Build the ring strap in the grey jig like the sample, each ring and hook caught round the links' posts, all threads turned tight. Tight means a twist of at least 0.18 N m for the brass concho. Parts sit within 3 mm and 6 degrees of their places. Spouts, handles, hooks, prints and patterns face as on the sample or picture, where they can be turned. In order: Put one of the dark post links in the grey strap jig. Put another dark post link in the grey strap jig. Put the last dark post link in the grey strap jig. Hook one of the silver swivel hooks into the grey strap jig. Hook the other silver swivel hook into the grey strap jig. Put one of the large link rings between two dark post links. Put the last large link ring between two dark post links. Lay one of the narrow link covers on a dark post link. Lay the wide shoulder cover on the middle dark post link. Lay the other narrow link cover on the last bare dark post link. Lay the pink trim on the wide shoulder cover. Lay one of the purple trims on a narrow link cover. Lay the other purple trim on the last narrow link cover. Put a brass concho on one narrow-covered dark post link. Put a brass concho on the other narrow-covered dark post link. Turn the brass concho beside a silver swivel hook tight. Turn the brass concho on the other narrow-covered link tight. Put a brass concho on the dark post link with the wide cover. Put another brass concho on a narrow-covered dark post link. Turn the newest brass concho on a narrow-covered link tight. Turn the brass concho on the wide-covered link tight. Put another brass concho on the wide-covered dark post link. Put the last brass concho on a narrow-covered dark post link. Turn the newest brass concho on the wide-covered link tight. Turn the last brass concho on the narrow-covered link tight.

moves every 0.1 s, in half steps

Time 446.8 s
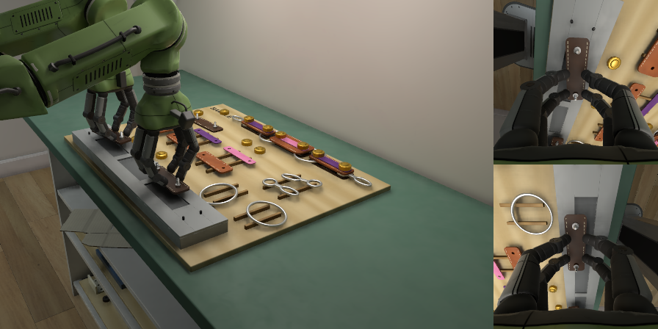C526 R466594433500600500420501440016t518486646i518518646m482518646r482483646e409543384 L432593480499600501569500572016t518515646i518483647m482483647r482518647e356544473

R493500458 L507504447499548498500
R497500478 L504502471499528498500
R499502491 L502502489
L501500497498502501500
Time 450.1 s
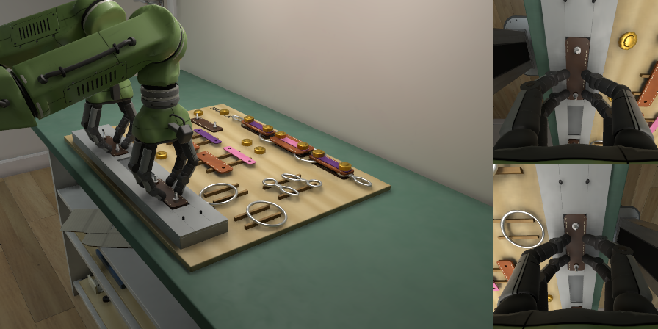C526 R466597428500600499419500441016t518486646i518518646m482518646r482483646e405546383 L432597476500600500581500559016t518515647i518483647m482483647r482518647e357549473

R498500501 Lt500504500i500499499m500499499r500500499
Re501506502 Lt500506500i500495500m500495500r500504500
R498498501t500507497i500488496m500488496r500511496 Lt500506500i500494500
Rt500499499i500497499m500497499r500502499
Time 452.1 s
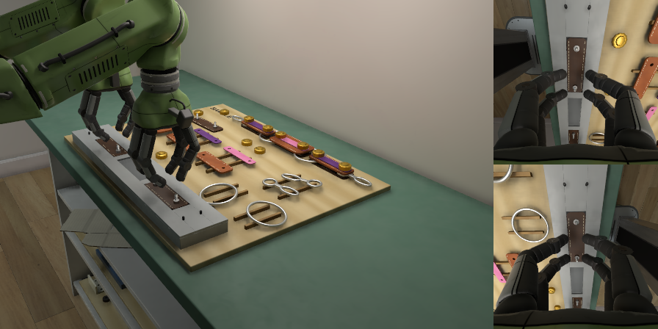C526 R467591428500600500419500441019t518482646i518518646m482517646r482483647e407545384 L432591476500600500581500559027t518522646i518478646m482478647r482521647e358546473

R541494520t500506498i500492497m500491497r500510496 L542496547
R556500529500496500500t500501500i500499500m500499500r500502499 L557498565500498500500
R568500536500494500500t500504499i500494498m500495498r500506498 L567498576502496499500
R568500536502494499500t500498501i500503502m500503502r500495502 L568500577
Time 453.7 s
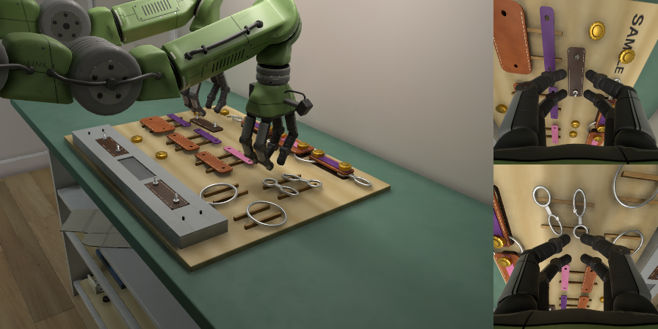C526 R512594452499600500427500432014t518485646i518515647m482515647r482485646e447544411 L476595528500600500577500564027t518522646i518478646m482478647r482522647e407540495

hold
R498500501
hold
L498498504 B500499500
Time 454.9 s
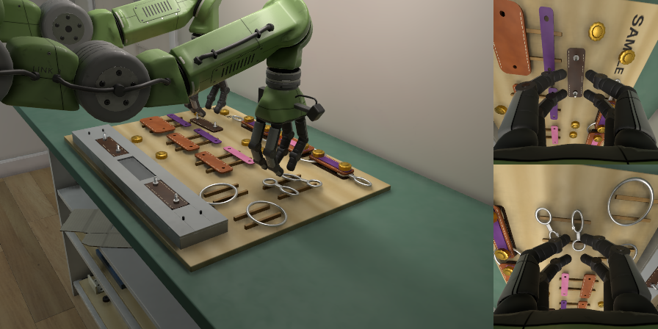C526 R516594446499600501427500432014t518485646i518515647m482515647r482485646e452544404 L476595529500600500577500564027t518522646i518478646m482478647r482522647e409541491

L481498522 B500485500
L483498521 B500486499
L485498517 B500488499
L486500515 B500490500
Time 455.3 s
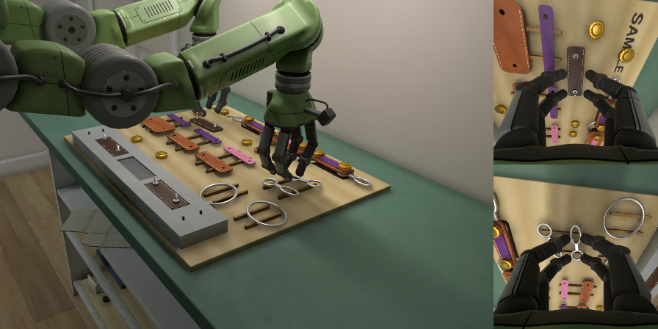C526 R520594441499600501427500432014t518485646i518515647m482515647r482485646e456544400 L477595528500600500577500564027t518522646i518478646m482478647r482522647e411541487

L489500512 B500492500
L491498508 B500495500
L495498503
R497498499
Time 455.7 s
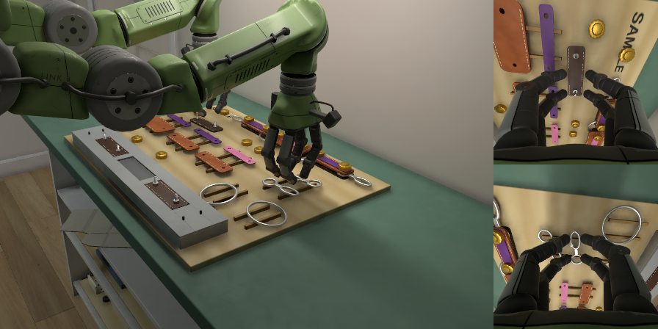C526 R521594439499600501427500432014t518485646i518515647m482515647r482485646e457544398 L477595528500600500577500564027t518522646i518478646m482478647r482522647e412541486

hold
hold
hold
hold
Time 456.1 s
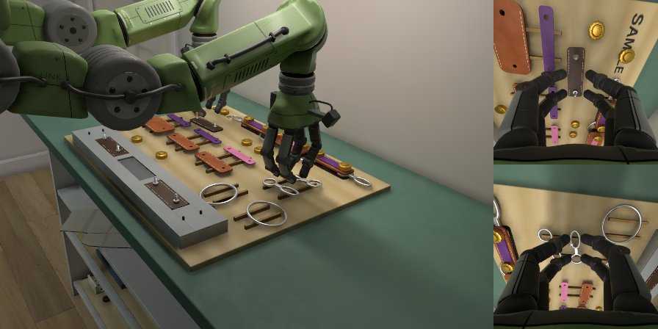C526 R521594439500600501427500432014t518485646i518515647m482515647r482485646e457544398 L476595528500600500577500564027t518522646i518478646m482478647r482522647e412541486

R499502498500498500500 L499500498
R499506498500496500500 L497506499
R498514501499494498500 L498516501
R498522501499494498500 L498524501500498500500
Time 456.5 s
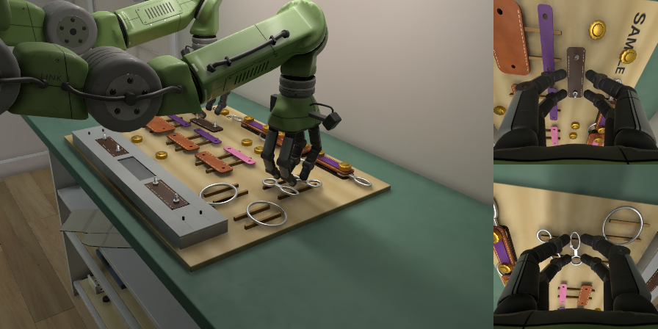C526 R521595439500600500428500430014t518485646i518515647m482515647r482485646e457545398 L476597528500600500577500564027t518522646i518478646m482478647r482522647e412542486

R498526501 L497526499
R499526498 L497526499
R499518498 L497518499
R499510498 L497510499
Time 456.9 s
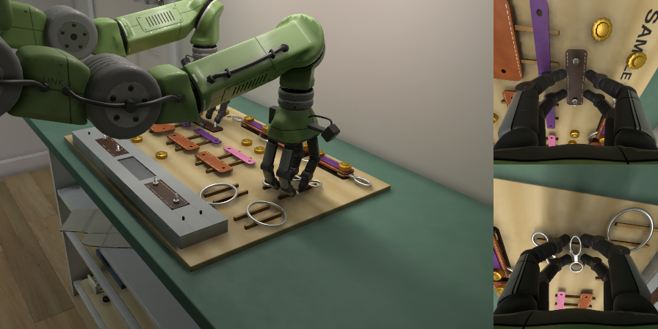C526 R521600439500600500429500429014t518485646i518515647m482515647r482485646e457547398 L476602528500600500576500565027t518522646i518478646m482478647r482522647e411544486

R499504498 L499504498
hold
hold
Rt500502500i500497500m500497500r500502500 Lt500498500i500503500m500503500r500496500
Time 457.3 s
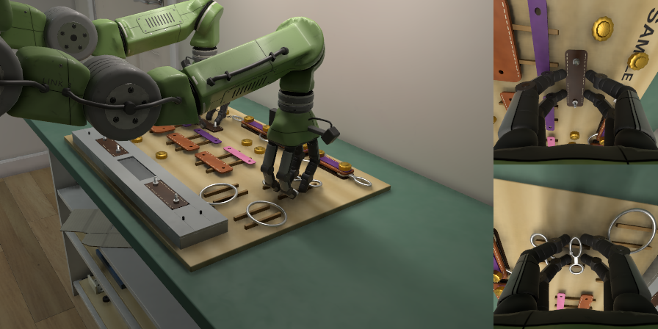C526 R521601439500600500429500429014t518485646i518515647m482515647r482485646e456548398 L476603528500600500576500565027t518522646i518478646m482478647r482522647e411544486

Rt500505500i500495500m500495500r500505500 Lt500496500i500505500m500505500r500494500
Ri500495500m500495500 Lt500496500m500505500r500494500
Rt500505500i500495500m500495500r500505500 Lt500496500i500505500m500500499r500499499
Rt500505500i500494500m500495500r500505500 Lt500496500i500505500m500499500
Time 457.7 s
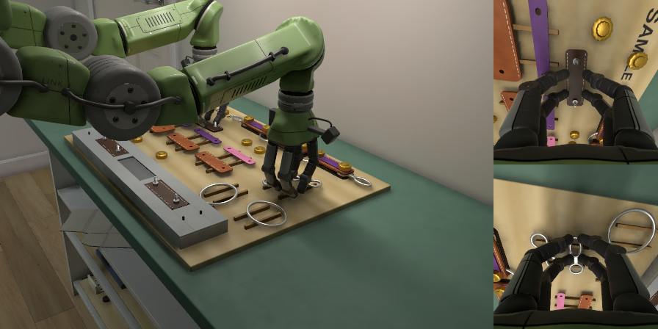C526 R521601439500600500429500429005t518489647i518511647m482511647r482489647e456548398 L476603528500600500576500565019t518517646i518482647m482482647r482518647e411544486

Rt500501500i500497499m500497499r500502499 Lt500496500i500501500
Rt500503498i500493497m500493497r500506497 Lt500496500m500499500
Rt500504498i500492496m500492496r500508496 Lt500499499i500504499m500503499r500497499
Rt500504498i500492496m500491496r500509496 Lt500496498i500510497m500509497r500492498
Rt500505497i500490495m500490495r500511495 Lt500492497i500515495m500513496r500487496
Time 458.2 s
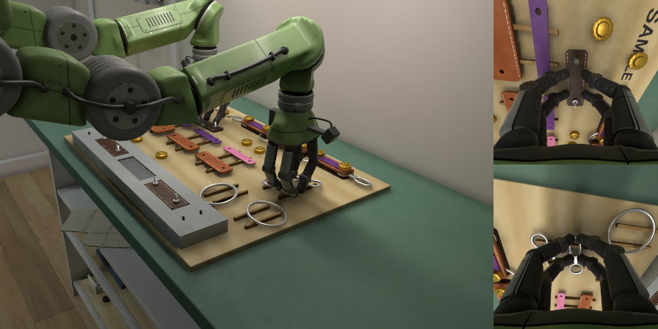C526 R521601439500600500429500429001t519492646i518509647m482509647r482489647e457548398 L476603528500600500576500565016t518515646i518483647m482482646r482518646e412544486

Rt500506497i500489495m500489495r500512495 Lt500491496i500515494m500512495r500487495
Rt500507497i500488494m500488494r500513494 Li500515494
hold
hold
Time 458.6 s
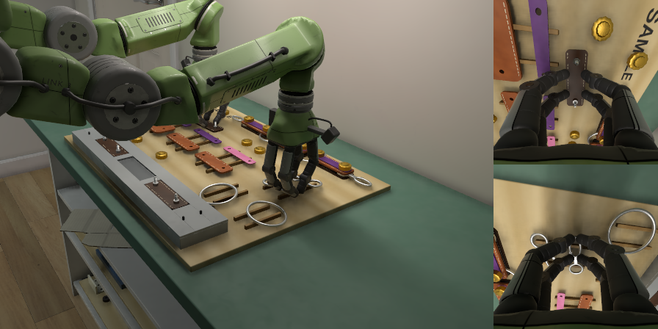C526 R521601439500600500429500429001t519492646i518508646m482509646r482489647e456548398 L476603528500600500576500565016t518515646i518483647m482483646r482518646e411544486

L497502499
Re500494500 Le501494502
Re500488500 Le501486502
Re500484500 Le501482502
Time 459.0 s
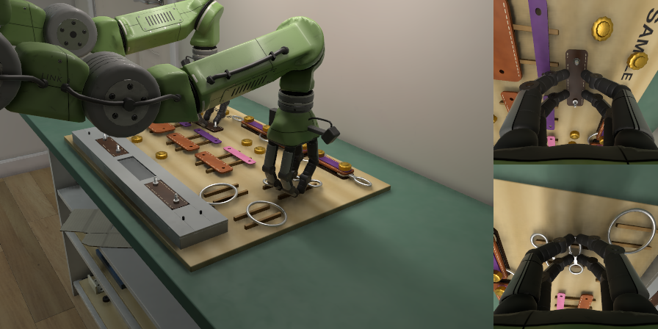C526 R521601439500600500429500429001t519492646i518508646m482509646r482489647e456546398 L476603528500600500576500565016t518515646i518483647m482483646r482518646e411543486

Re500484500 Le501484502
Re500488500 L497500499e501488502
Le501496502
hold
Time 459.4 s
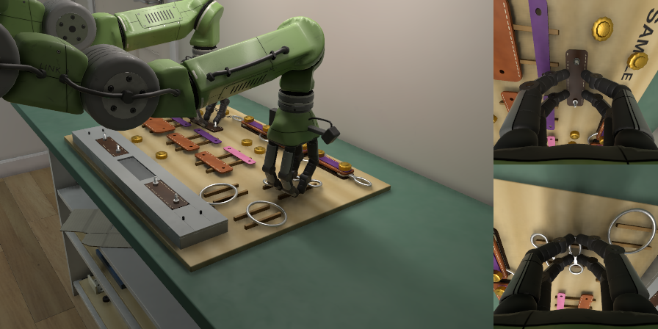C526 R521601439500600500429500429001t519492646i518508646m482509646r482489647e456544397 L476603528500600500576500565016t518515646i518483647m482483646r482518646e411540486

Re500500500 Le501500502
hold
hold
R499492498 L497494499
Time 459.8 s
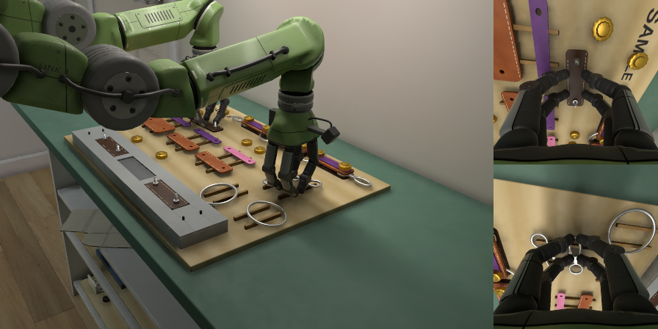C526 R521601439500600500429500429001t519492646i518508646m482509646r482489647e456544397 L476603528500600500576500565016t518515646i518483647m482483646r482518646e411540486

R499484498 L497484499
R497464499 L499466498
R493450497 L496456491
R483450490500502500500 L488460472500502500500
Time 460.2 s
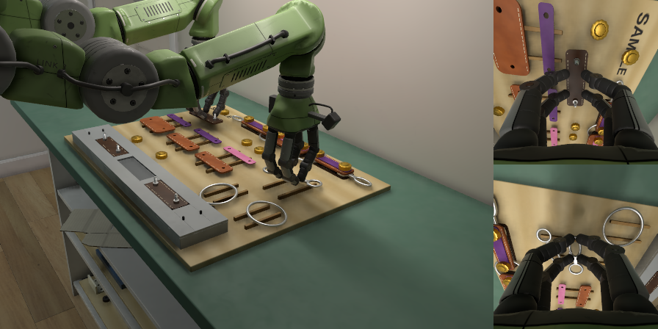C526 R521594439500600500429500429001t519492646i518508646m482509646r482489647e456542397 L476596527500600500576500565016t518515646i518483647m482483646r482518646e411538486

R468462478500504500500 L478474447
R454476468500504500500 L468488418
R442490462500506500500 L461494401498502501500
R437498458500508500500 L457498391498504501500
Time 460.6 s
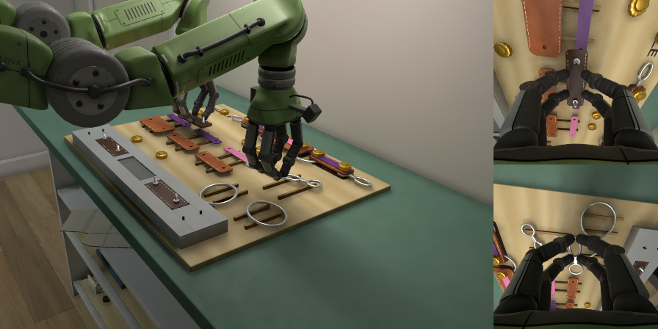C526 R511590432501600501427501432001t519492646i518508646m482509646r482489647e448541392 L470594510500600500577500563016t518515646i518483647m482483646r482518646e402541477

R437500458498508501500 L456500390
R437500458498506501500 L457502389498504501500
R437500461499506503500e445512465 L458500390498504501500
R437500461499506503500 L458500390498504501500
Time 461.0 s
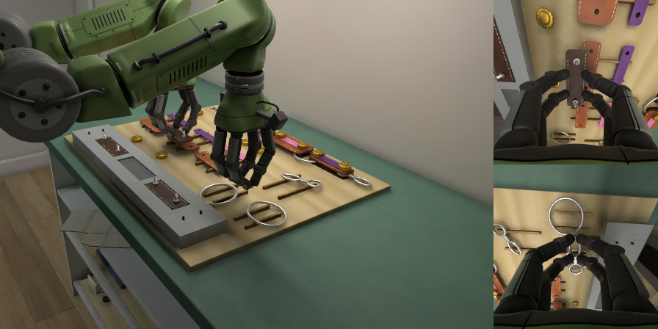C526 R498590423500600501423501436001t519492646i518508646m482508646r482489647e435543384 L461594487500600500579499561016t518515646i518483647m482483646r482518646e390544466

R437500458498506501500 L457500389e444502471
R437500458500506500500e441502463 L457500389498504501500
R437502461500506500500 L456500390
R441504463498506501500 L459502397498504501500
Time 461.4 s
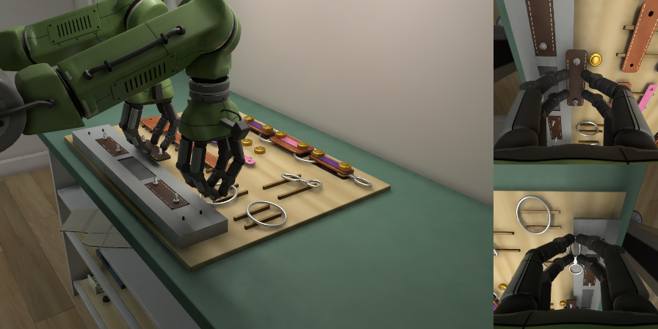C526 R485590415501600500421501439001t519492646i518508646m482508646r482489647e423544376 L452594465500600501580499559016t518515646i518483647m482483646r482518646e378546461

R448502467498506501500 L467500409
R464504476499504503500 L476502437
R481502486 L486500466
R492500496 L495500486
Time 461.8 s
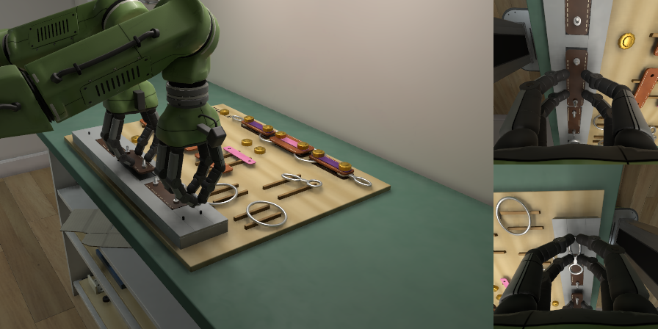C526 R479590411500600500419500441001t519492646i518508646m482508646r482489647e415543372 L448594453500600500581500559016t518515646i518483647m482483646r482518646e373547460

L499500496
hold
hold
hold
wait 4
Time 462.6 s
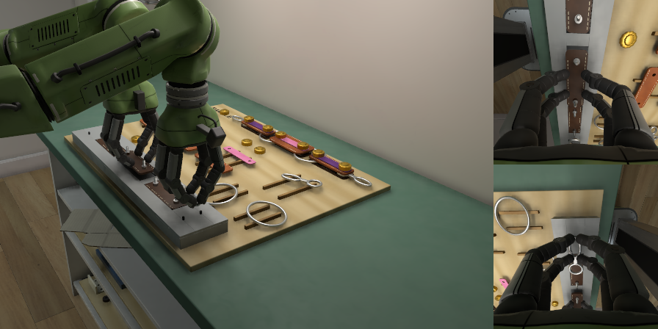C526 R479591411500600500419500441001t519492646i518508646m482508646r482489647e415543371 L448594453500600500581500559016t518515646i518483647m482483646r482518646e373547460

R498506497500506500500 L498506504
R497514495500508500500 L496512505
R498516497499508498500e496520498 L498510504e496502501
R497514499e499514498 L498506501e497504499
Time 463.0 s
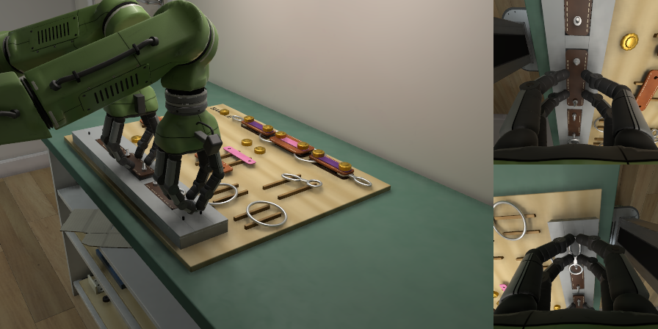C526 R479593410500600500416500445001t519492646i518508646m482508646r482489647e414545371 L448596454500600500581500559016t518515646i518483647m482483646r482518646e373547460

R497512499500502500500 L500504500
R497510499 L499504498
R500508500 L499504498
R500510500 L497504499
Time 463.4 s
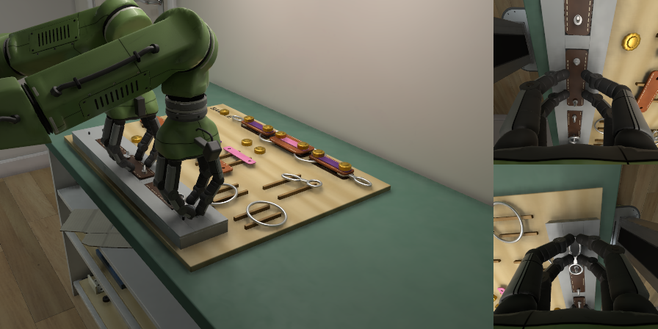C526 R479595410500600500416500445001t519492646i518508646m482508646r482489647e414546371 L448597454500600500581500559016t518515646i518483647m482483646r482518646e373548460

R499510498
R497508499
hold
R500502500
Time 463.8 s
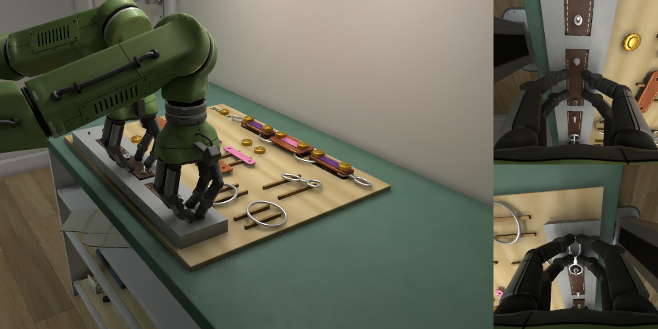C526 R478597410500600500416500445001t519492646i518508646m482508646r482489647e414547371 L448597454500600500581500559016t518515646i518483647m482483646r482518646e373548460

R500500500 L500500500
hold
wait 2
Rt499506497i500490495m500490495r500512495 Lt500493497i500513495m500511496r500488496
Rt499501499i500497498m500496498r500506497 Lt500498499i500506497m500505498r500494498
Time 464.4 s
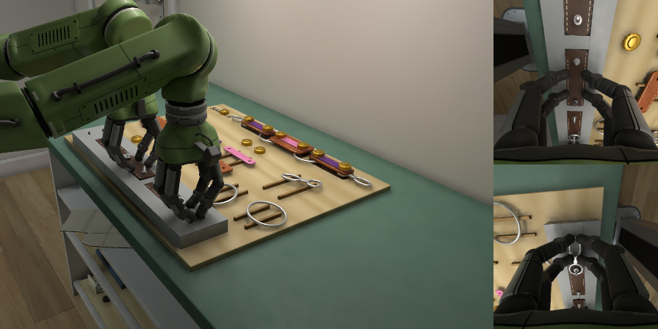C526 R479597410500600500416500445001t519492646i518508646m482509646r482489647e414547371 L448597454500600500581500559016t518515646i518483647m482483646r482518646e373548460

Rt499495500i500504500m500504500r500498499 L500498500t500504500i500499499m500498500r500501500
Rt500493501i500507501m500507501r500495500 Lt500506500i500496500m500496501r500504500
Rt500493502i500508501m500507501 Lt500506500i500495500m500495501
Rt500496501i500505501m500504501 Li500496501m500497501
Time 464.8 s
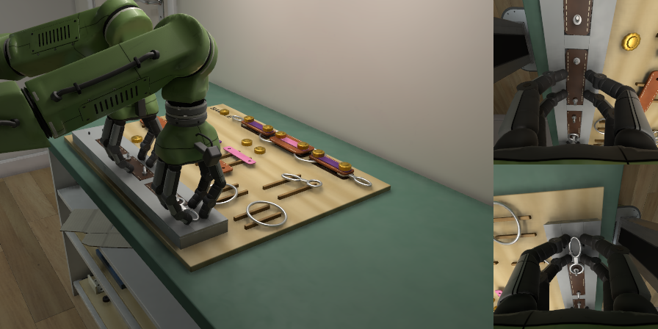C526 R479597410500600500416500445012t519485647i518514647m482514647r482486646e414547371 L448597454500600500581500559024t518520646i518480646m482480647r482520646e373548460

Rt500499500i500502500e500508500
R500498500 L497498499
Re500512500
hold
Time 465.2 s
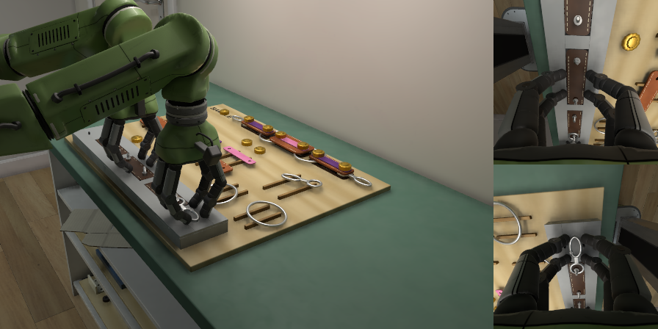C526 R479597410500600500416500445015t519484647i518516647m482516647r482485647e414549371 L448597454500600500581500559027t518522646i518478647m482478647r482522646e373548460

hold
Re497508499
hold
hold
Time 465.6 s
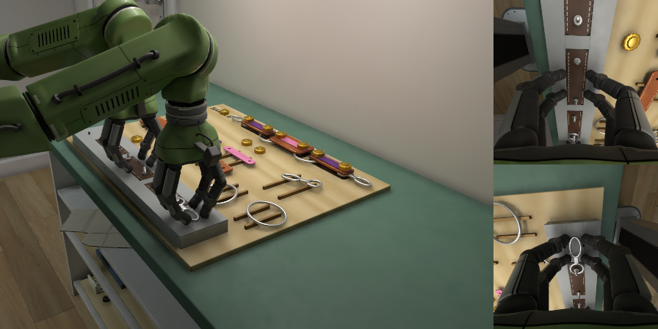C526 R479597410500600500416500445015t519484647i518516647m482516647r482485647e414549371 L448597454500600500581500559027t518522646i518478647m482478647r482522646e373548460

hold
R499500498500496500500
R499500498500494500500
hold
R498500501500498500500
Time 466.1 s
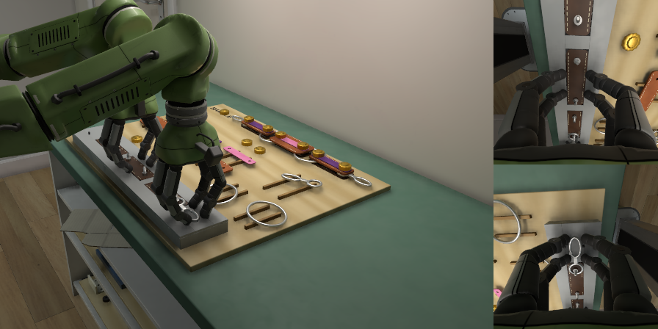C526 R479597410500600500418500443015t519484647i518516647m482516647r482485647e414549371 L448597454500600500581500559027t518522646i518478647m482478647r482522646e373548460

hold
Rt500505500i500495500m500494500r500505500
hold
Rt500505500i500495500m500494500r500505500
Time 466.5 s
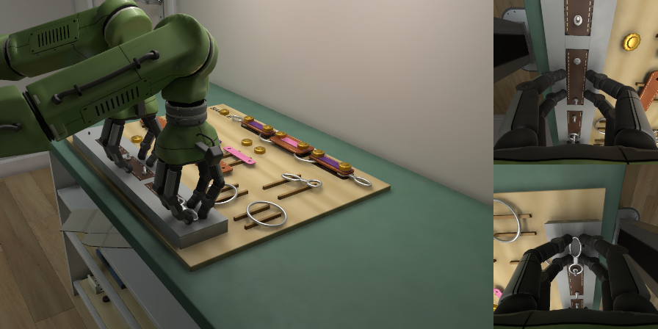C526 R479597410500600500418500443007t519489647i518512647m482511647r482488647e414549371 L448597454500600500581500559027t518522646i518478647m482478647r482522646e373548460

Rt500505500i500494500m500494500r500505500
Rt500505500i500494500m500499499r500501500
Rt500502499i500496498m500495498r500504498
Rt500504497i500492495m500491495r500508496
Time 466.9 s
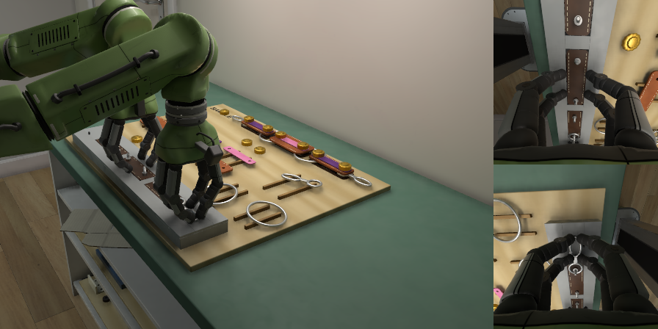C526 R479597410500600500418500443002t519492647i518509647m482509647r482489647e414549371 L448597454500600500581500559027t518522646i518478647m482478647r482522646e373548460

Rm500490496r500509496
Rt500505498i500491496m500489496r500510496
Rt500505498r500511496
hold
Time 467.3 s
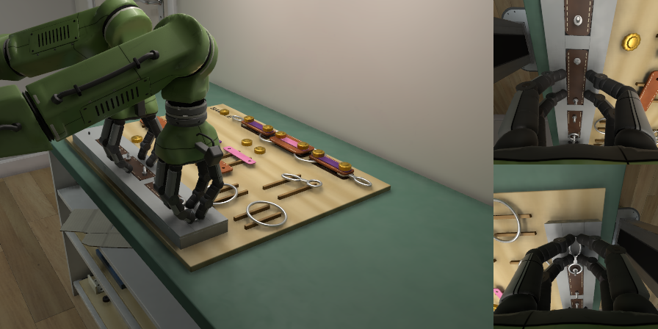C526 R479597410500600500418500443001t519492646i518509646m482509647r482489647e414549371 L448597454500600500581500559027t518522646i518478647m482478647r482522646e373548460

Rm500490495
hold
R500500500
hold
R501500502500498500500
hold
R501500502t500504498i500492496m500491496r500509496
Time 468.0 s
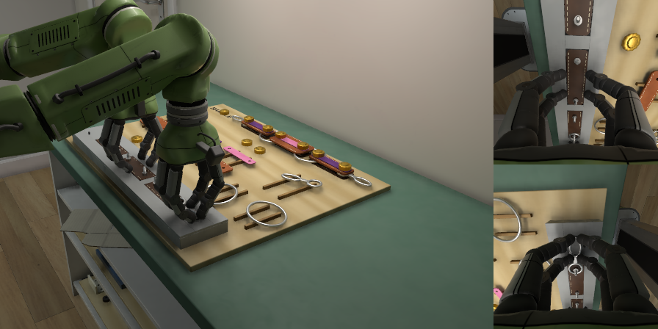C526 R479597410500600500418500442001t519492646i518509646m482509647r482489647e414549371 L448597454500600500581500559027t518522646i518478647m482478647r482522646e373548460

Rt500499500i500497498m500497498r500504498e501520502
Rt500495501i500504500m500504500r500497500
Rt500493501i500506500m500507500r500495500e500516500
R498500501t500493501i500506501m500507500r500495500
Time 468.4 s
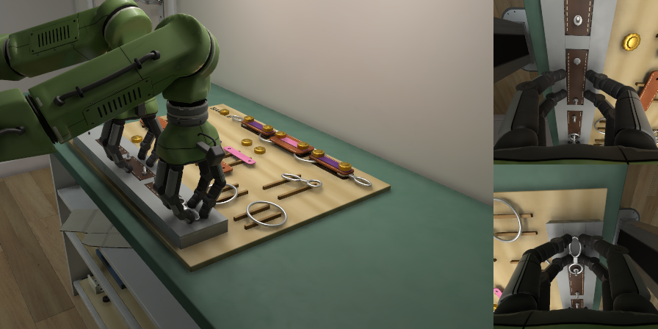C526 R479597410500600500418500442008t519488646i518512646m482512646r482488647e415551371 L448597454500600500581500559027t518522646i518478647m482478647r482522646e373548460

Rm500504500
Rt500499500r500499500
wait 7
R500490500 L500492500
R500482500t500502500i500499500m500499500r500501500 L500482500t500498501i500504500m500504500r500498501
